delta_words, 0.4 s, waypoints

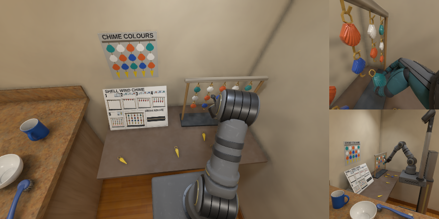R 358 614 559, -1 72 69, 100 -1 2, 23, tips 12 15 104, 12 63 105, 6 37 58. Base. Head -7 49. Camera 820, 0 75 66, 100 0 0

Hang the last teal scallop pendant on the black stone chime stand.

R left 3 down 7 away 14 tipaway 3 ccw 1 tipleft 1 close 14t500505499i501495499m500500500 B500500500
